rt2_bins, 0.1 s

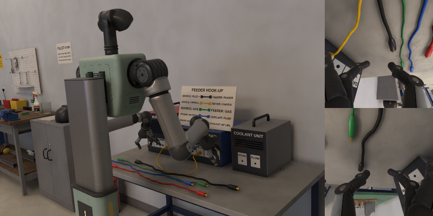R 483 -258 117, 21 -35 -91, 90 43 4, 41, tips 0 -30 145, 23 103 129, 0 29 147, -23 102 129. L 485 309 116, 19 37 -91, -90 43 -1, 42, tips 0 31 145, 23 -103 129, 0 -29 146, -23 -102 129. Base. Camera -848 -1181 680, 71 69 -16, 69 -72 -7

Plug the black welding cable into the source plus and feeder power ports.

0 121 110 123 128 130 111 170 128 128 128 128 128 128 128 128 128 128 128 128 121 131 122 130 129 146 169 128 128 128 128 128 128 128 128 128 128 128 128 128 128 128
